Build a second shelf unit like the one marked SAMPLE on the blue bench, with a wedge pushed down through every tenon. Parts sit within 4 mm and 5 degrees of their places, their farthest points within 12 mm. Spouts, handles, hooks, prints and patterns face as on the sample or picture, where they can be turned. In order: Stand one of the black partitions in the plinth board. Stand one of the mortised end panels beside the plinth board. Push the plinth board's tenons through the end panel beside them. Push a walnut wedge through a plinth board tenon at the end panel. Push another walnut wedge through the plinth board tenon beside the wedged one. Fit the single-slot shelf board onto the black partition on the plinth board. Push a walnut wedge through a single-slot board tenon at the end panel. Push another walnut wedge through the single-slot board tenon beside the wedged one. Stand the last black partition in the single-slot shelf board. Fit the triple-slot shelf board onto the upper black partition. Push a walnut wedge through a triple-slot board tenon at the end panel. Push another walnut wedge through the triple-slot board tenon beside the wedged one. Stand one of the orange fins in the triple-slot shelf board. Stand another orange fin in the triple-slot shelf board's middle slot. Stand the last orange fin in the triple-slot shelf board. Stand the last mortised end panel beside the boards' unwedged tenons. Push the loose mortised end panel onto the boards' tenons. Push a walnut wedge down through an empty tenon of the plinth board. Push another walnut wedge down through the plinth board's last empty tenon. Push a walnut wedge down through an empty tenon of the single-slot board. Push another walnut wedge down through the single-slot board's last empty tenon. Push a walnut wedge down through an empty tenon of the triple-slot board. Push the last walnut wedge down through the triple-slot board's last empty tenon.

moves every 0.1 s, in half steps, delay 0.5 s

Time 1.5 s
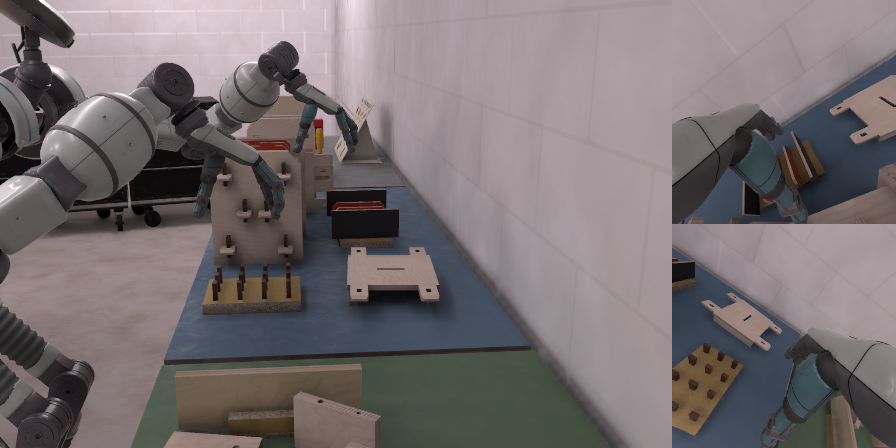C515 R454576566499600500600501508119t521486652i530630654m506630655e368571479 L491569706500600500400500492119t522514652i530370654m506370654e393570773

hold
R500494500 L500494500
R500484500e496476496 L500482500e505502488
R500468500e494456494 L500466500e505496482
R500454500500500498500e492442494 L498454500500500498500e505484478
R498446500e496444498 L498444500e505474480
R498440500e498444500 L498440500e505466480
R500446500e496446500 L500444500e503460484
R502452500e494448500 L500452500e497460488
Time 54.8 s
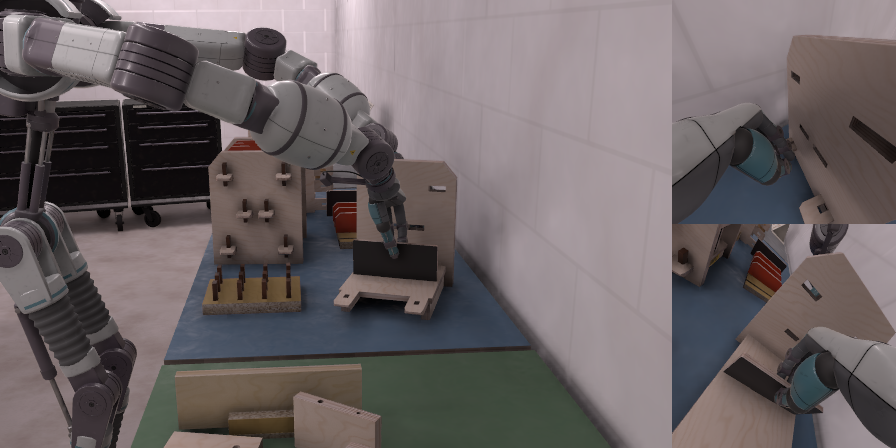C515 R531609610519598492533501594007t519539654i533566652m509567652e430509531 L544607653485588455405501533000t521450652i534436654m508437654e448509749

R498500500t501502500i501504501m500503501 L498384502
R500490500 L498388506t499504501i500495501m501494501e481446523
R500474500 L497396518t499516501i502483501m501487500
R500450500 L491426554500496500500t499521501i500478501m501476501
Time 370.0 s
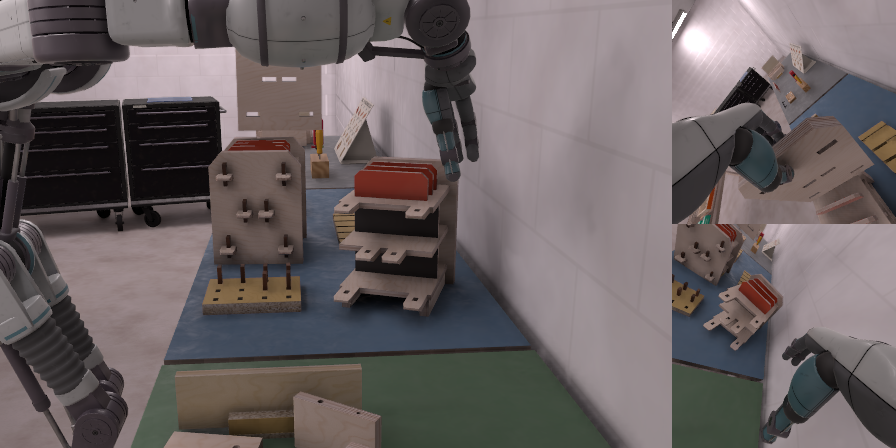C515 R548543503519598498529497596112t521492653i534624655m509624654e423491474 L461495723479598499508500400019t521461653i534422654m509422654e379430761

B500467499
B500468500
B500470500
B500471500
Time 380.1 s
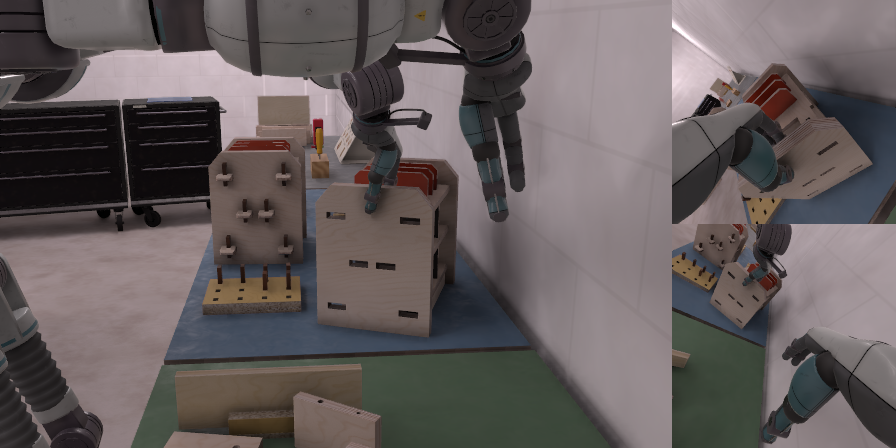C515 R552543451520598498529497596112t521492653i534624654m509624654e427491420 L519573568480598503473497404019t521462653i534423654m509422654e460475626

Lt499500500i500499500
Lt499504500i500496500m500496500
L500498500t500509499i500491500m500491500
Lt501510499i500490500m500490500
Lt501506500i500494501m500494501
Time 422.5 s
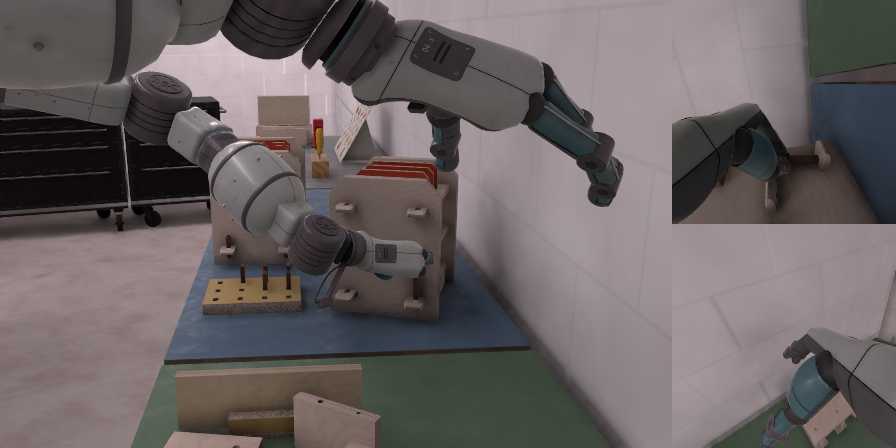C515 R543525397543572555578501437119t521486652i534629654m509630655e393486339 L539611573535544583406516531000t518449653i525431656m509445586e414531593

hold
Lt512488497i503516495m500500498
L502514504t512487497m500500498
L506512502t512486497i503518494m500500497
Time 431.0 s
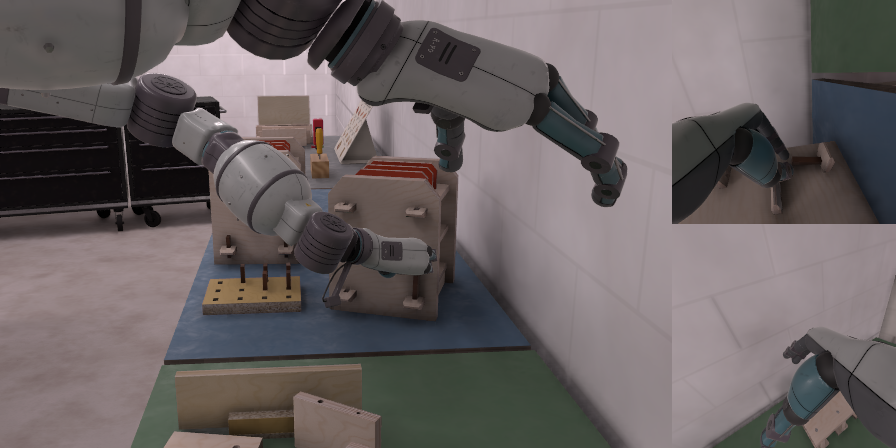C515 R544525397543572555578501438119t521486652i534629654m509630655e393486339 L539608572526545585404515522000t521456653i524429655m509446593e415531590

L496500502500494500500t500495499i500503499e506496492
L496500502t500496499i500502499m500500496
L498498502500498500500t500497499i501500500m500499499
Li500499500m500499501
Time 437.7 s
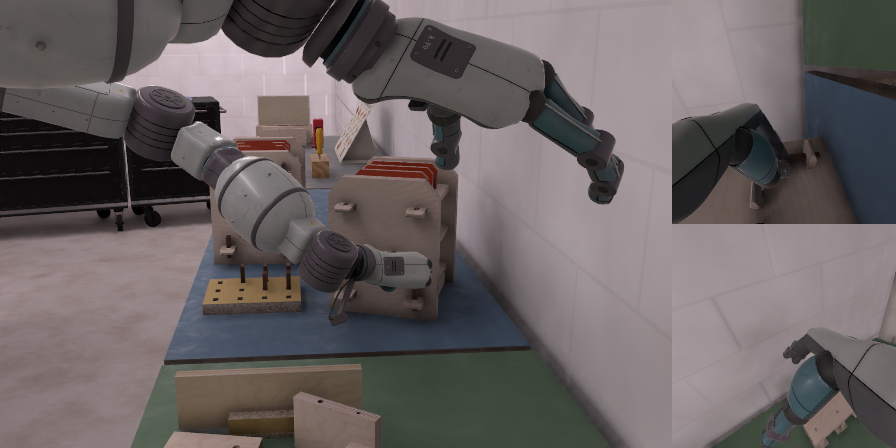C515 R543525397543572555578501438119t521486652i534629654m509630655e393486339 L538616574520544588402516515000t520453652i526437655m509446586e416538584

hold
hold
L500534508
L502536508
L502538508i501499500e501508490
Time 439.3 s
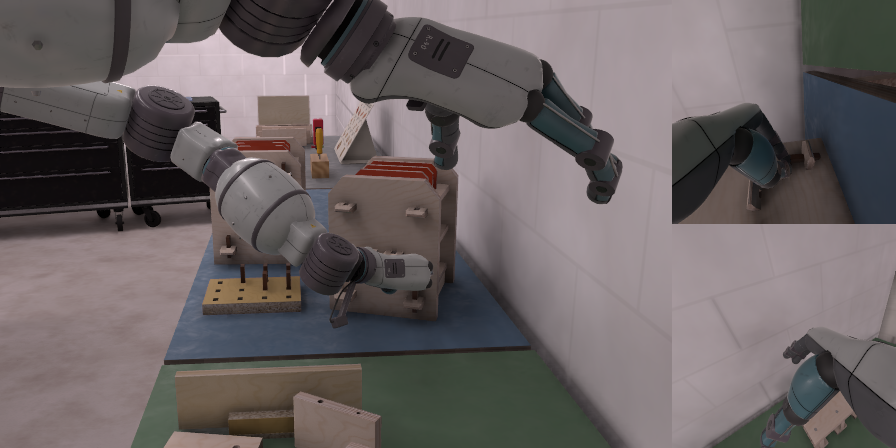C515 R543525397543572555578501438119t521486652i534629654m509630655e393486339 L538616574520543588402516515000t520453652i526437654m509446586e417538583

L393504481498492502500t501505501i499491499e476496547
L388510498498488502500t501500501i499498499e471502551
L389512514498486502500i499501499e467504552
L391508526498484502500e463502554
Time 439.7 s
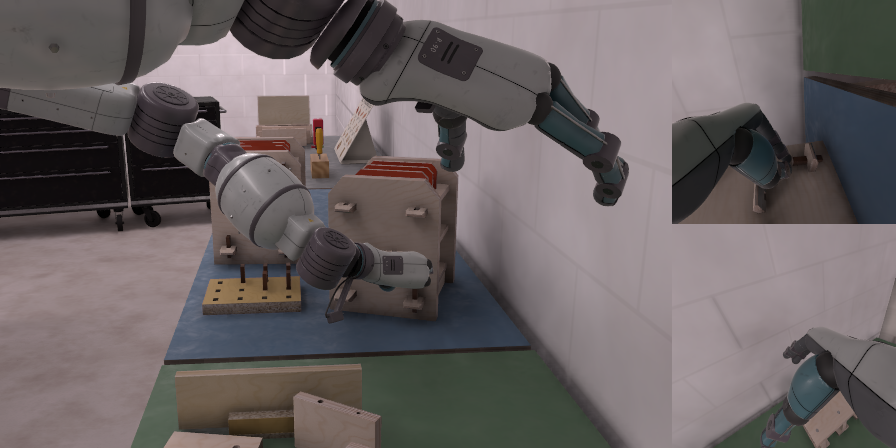C515 R544525398543572555578501438119t521486652i534629654m509630655e393486339 L538614571524545586403515519000t520455652i526435655m509446588e416535587

L392506539498484502500t500499500i499501499e459500558
L391508547498486502500t500499500i500501500e455502560
L397508555498486502500t500499500e451500562
L403506563498488502500t500499500e449498563
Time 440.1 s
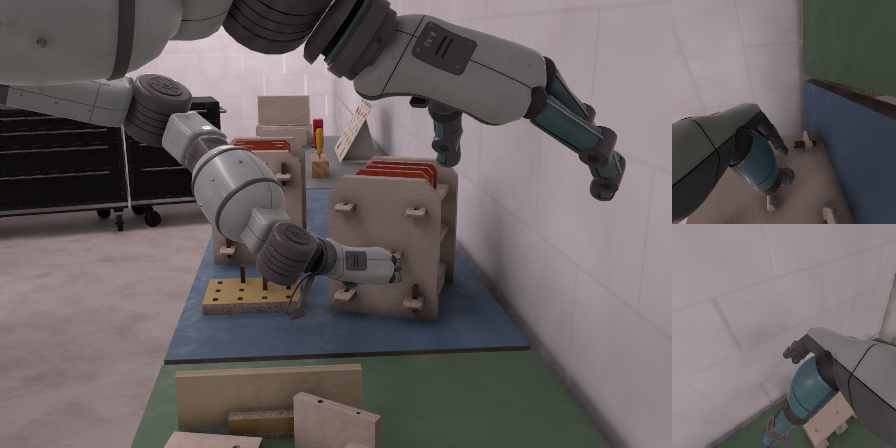C515 R543524397543572555578501438119t521486652i534629654m509630655e393486339 L519612567522546586403515517012t521465653i525419656m509446593e411532597

L408506569498488502500i499500500e445494563
L410508576500488502500t500499500e441494563
L416504578500488500500e437490561
L418506578498490500500e435490559
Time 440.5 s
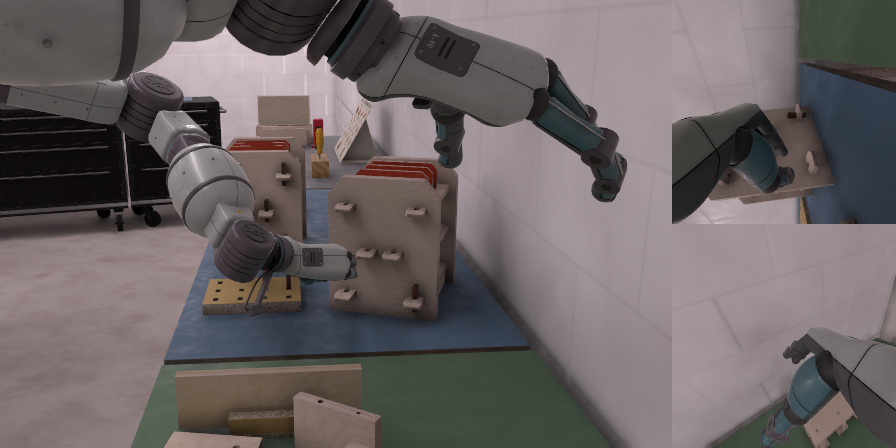C515 R544524397543572555578501438119t521486652i534629654m509630655e393486339 L497612574514548587401515508009t521463653i524421655m509446593e403532610

L428506572498490502500e439490551
L443506561500492502500e450492539
L464512540e469498522
L479522521e486506507
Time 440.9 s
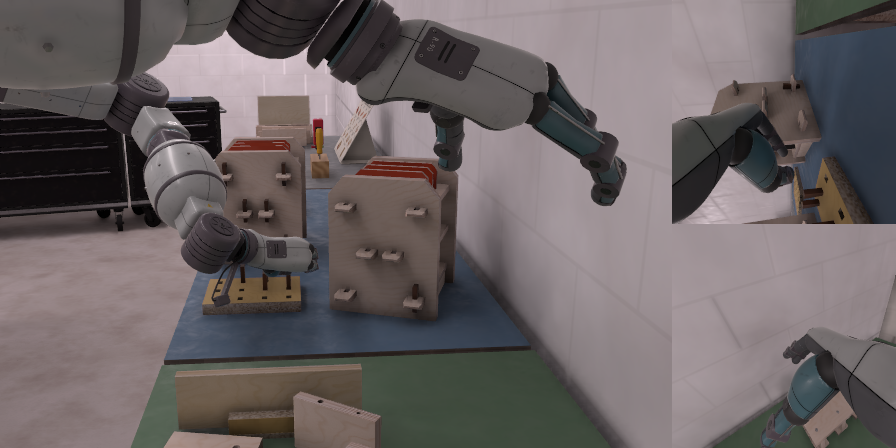C515 R544525397543572555578501438119t521486652i534629654m509630655e393486339 L478612587508549587401515500008t521462653i523421655m509446593e392530623

L494518508500498500500
hold
hold
hold
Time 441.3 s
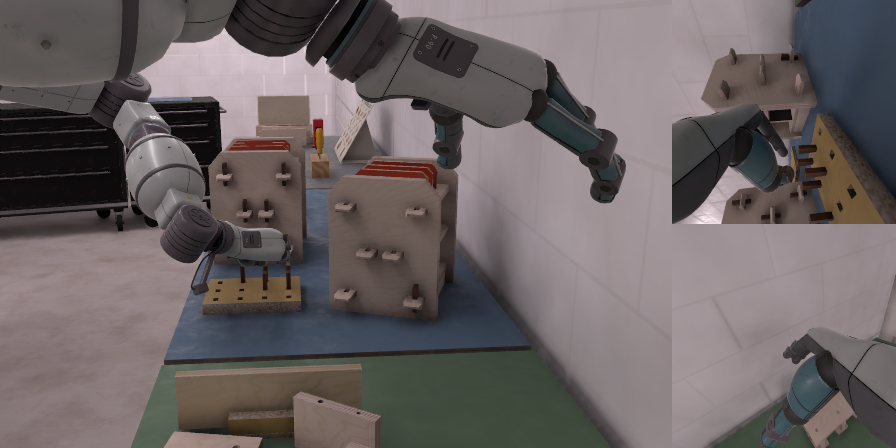C515 R544524397543572555578501438119t521486652i534629654m509630655e393486339 L463613602503550586401515494008t521462653i523421655m509446593e379528634

hold
L500522500
L500544500
L500550500
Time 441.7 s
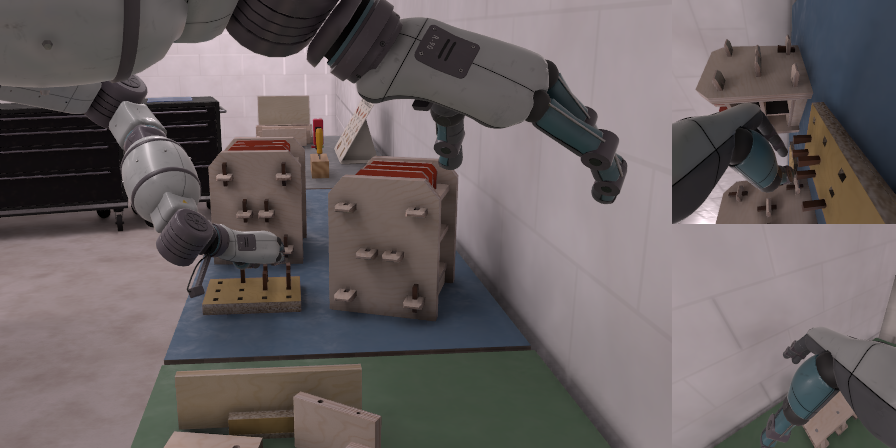C515 R544525397543572555578501438119t521486652i534629654m509630655e393486339 L461616605502550586401515493008t521462653i523421655m509446593e377529635

L502538500
L502518500
L498510500
hold
Lt500497500i500504500
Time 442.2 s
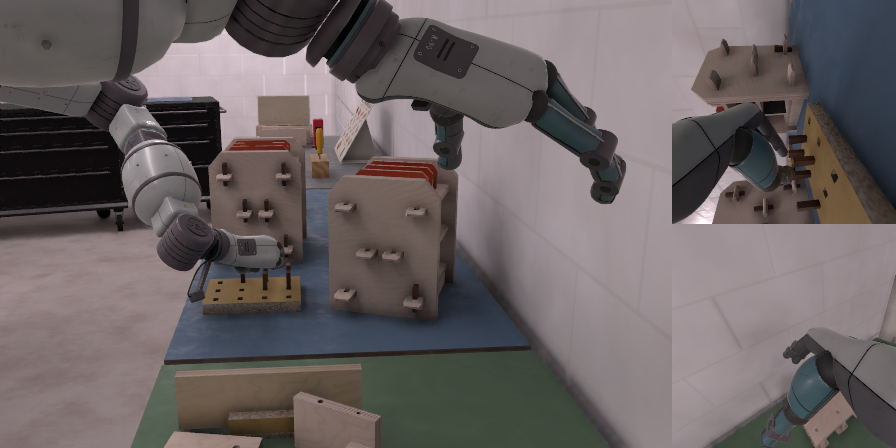C515 R544525397543572555578501437119t521486652i534629654m509630655e393486339 L461619605501550586401515493008t521462653i523421655m509446593e378531634

Lt500496500i501506500
L500500500t500496500i501506500
Lt500496500i501506500
Lt500496500i501506500
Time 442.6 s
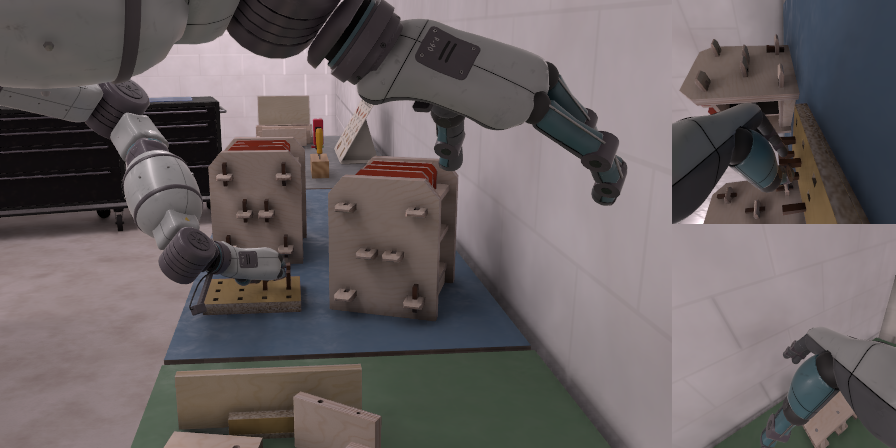C515 R544525397543572555578501438119t521486652i534629654m509630655e393486339 L461624605502550587401515493007t521462653i523421655m509446593e378534633

Lt500496500i501507499
Lt500499499i500504498
Lt501494498i501507497m500500498
Lt502489496i502511496m500501496
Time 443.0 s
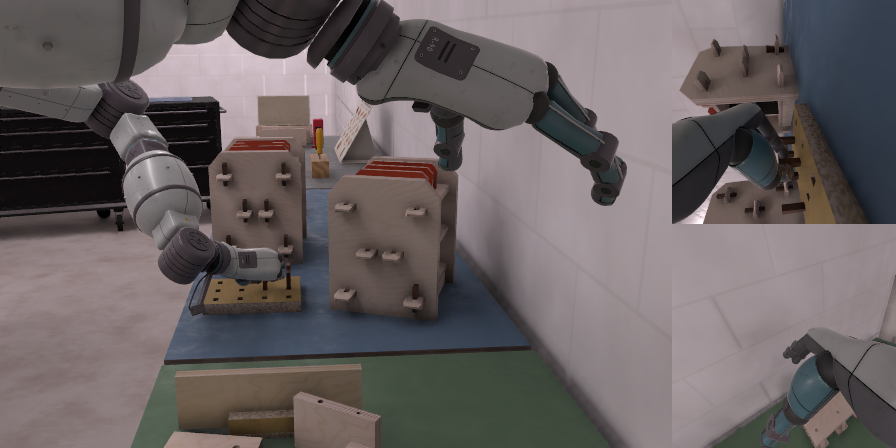C515 R544525397543572555578501438119t521486652i534629654m509630655e393486339 L461624605502550586401515493001t521458653i524427655m509446593e378534633

Lt502488496
Lm500500496
Lm500500496
Lt501490497i502511496m500500496
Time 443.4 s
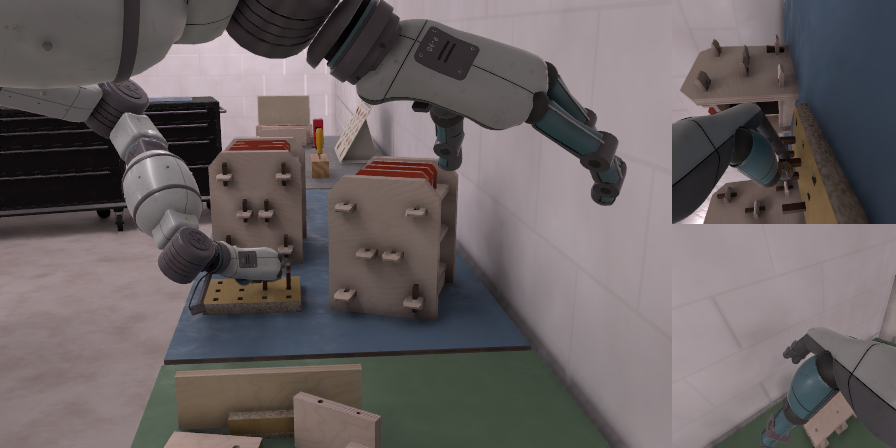C515 R544525397543572555578501438119t521486652i534629654m509630655e393486339 L461624605502550586401515493000t521457654i524431655m509446593e378534633

Lm500500496
hold
L500498500t501488496i501513495m500500496
L500478500t502486496i502515495e502484506
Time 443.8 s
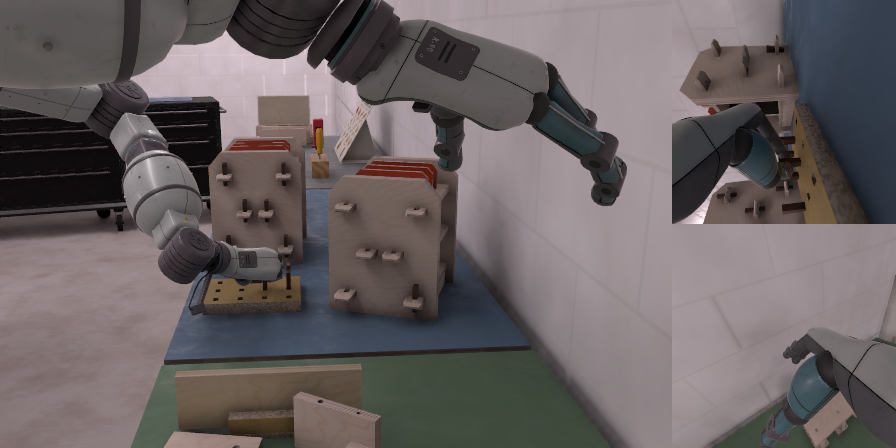C515 R544525397543572555578501438119t521486652i534629654m509630655e393486339 L461624605502550586401515493000t522455652i525431655m509447588e378534633

L500456500t502485495i502515494m500499497e497472512
L500436500e491466518
L502430498500504498500m500498498e487466519
L515434483503512490500e491472514
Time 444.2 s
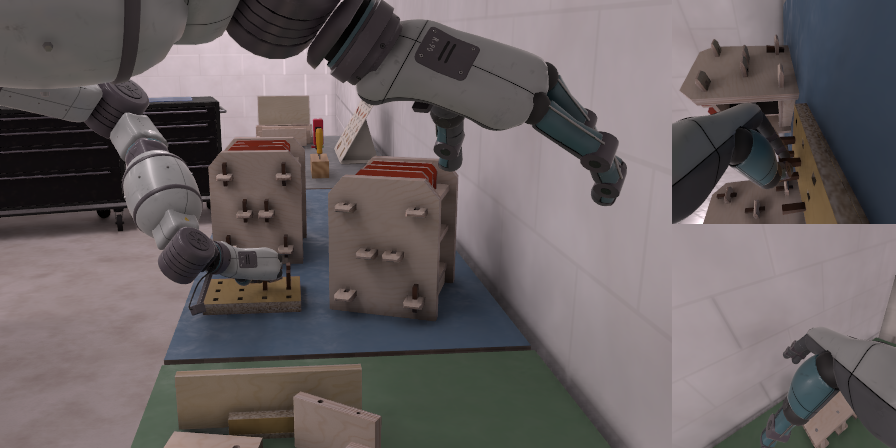C515 R544525397543572555578501438119t521486652i534629654m509630655e393486339 L461624605502550586401515493000t522455652i525431655m509446583e378534633

L532446466503520482500e500482504
L555470445503524478500e523500483
L570502429503524482500e546518464
L580522426505520484500e559530449
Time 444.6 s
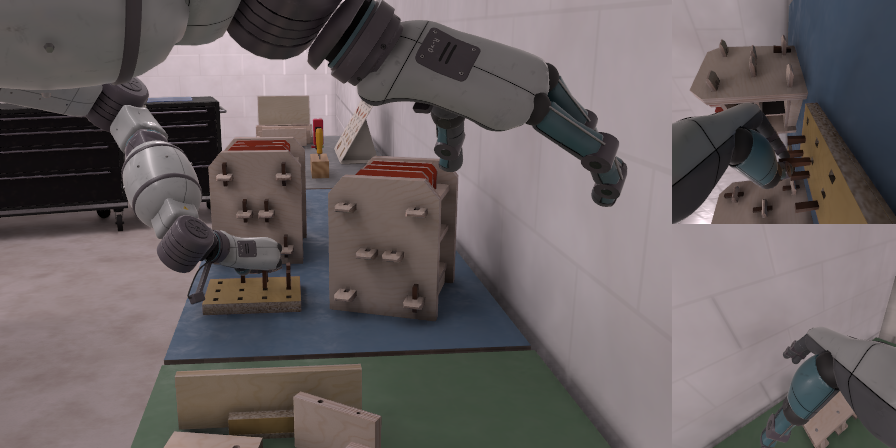C515 R544525397543572555578501438119t521486652i534629654m509630655e393486339 L461617605502550586401515493000t521455652i525432655m509445580e378529635

L588526430505520484500e559530445
L595522445503520482500e551524447
L594522459503520484500e542522452
L589514481501518484500e532514466
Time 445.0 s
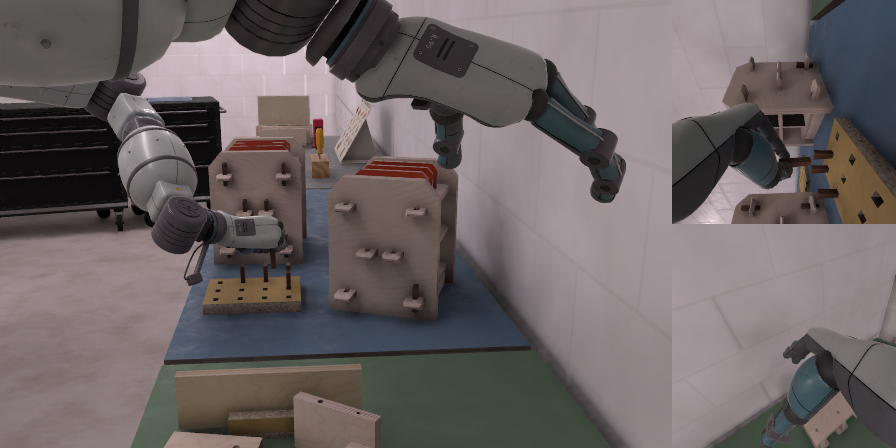C515 R544525397543572555578501438119t521486652i534629654m509630655e393486339 L467605598517548586403525505000t521455652i525432655m509444579e378525636

L574512498501516488500e519508479
L549510517500510492500e506502494
L527504521500506496500
L507504518
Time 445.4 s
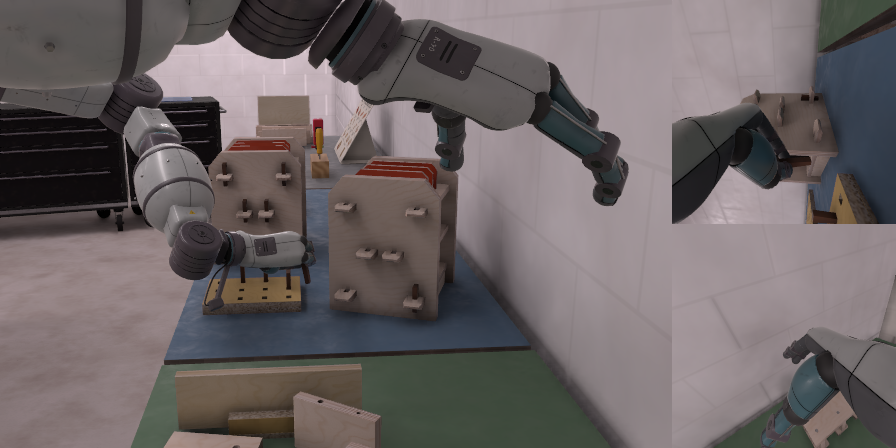C515 R544525397543572555578501437119t521486652i534629654m509630655e393486339 L486610584534543584408535519000t521455652i525432655m509444579e389531625

hold
hold
hold
hold
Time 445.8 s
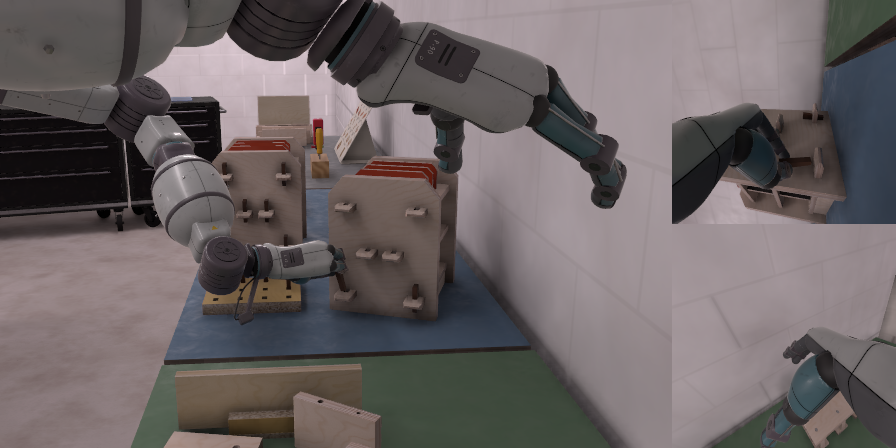C515 R544525397543572555578501437119t521486652i534629654m509630655e393486339 L501612582545539580414543528000t521455652i525432655m509444579e394533619

L498504504500498496500t504483495i503516494
L498504508502498494500i503517494
L496508506t504483494
L498506504
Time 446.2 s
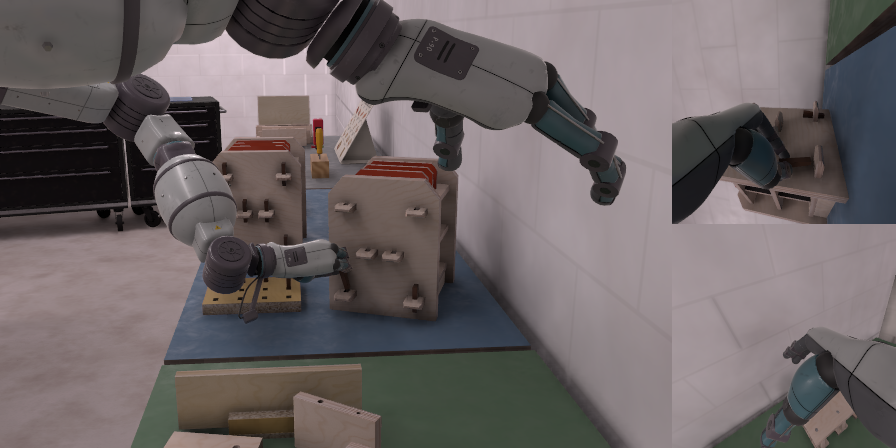C515 R544525397543572555578501438119t521486652i534629654m509630655e393486339 L502612585546539580414543529000t521455652i525432655m509444579e394533620

L498506500500500498500
L498504500
L496504500
L494504502
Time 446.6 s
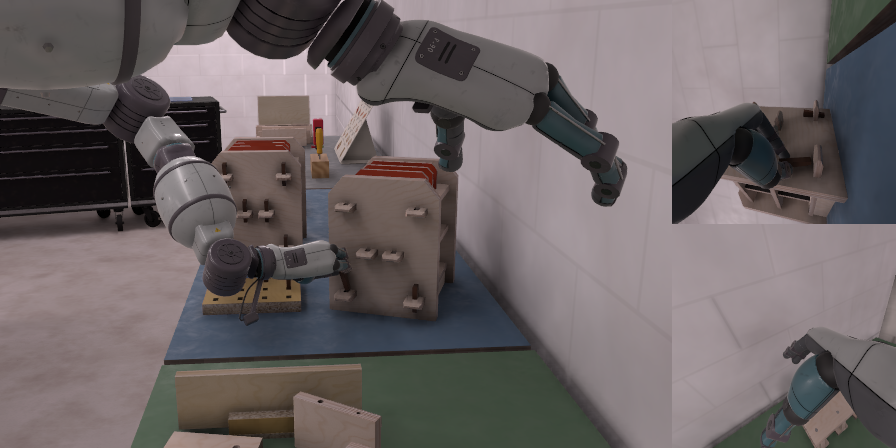C515 R544525397543572555578501438119t521486652i534629654m509630655e393486339 L502613585546537580415545528000t521455653i525431655m509444579e394534620

L494504502500500504500
L498502502501500510500
L506500498505500518500
L512500497507500524500
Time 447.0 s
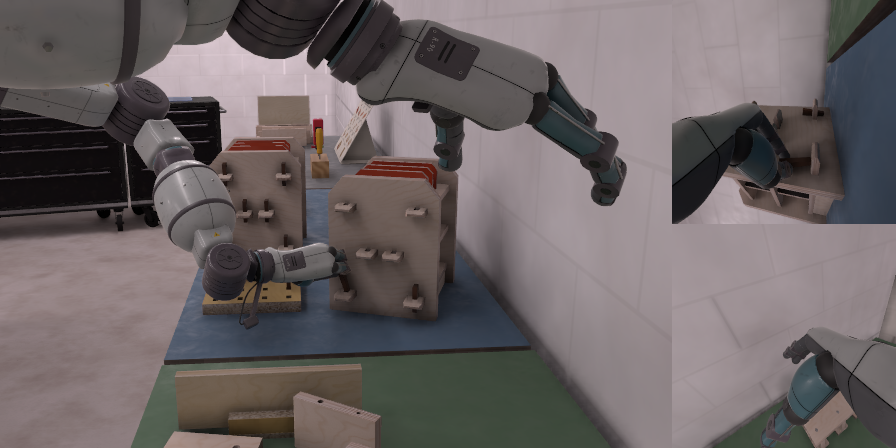C515 R544525397543572555578501438119t521486652i534629654m509630655e393486339 L501614586547536581416546528000t521455652i525432655m509444579e393535620

L516500495509500526500e518474491
L516502495507498526500
L516506495507500526500
L514510497505500524500
